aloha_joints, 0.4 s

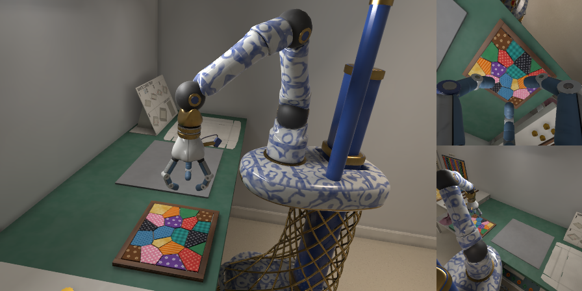R joints -62 30 -36 105 23 53 -71, 429 253 161, -1 1 -100, 6 100 1, 54, tips 0 -35 136, 31 17 136, -30 17 137. Torso joints 548. Base. Camera 458 964 594, -13 -91 -40, -99 11 9
[-1.078, 0.525, -0.621, 1.828, 0.393, 0.920, -1.237, 0.38, 0.000, -0.035, 0.136, 0.031, 0.017, 0.136, -0.030, 0.017, 0.137, 0.548, 0.000, 0.000, 0.000]

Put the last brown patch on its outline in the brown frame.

[-1.075, 0.526, -0.621, 1.823, 0.393, 0.923, -1.237, 0.38, 0.000, -0.035, 0.136, 0.031, 0.017, 0.136, -0.030, 0.017, 0.137, 0.548, 0.000, 0.000, 0.000]
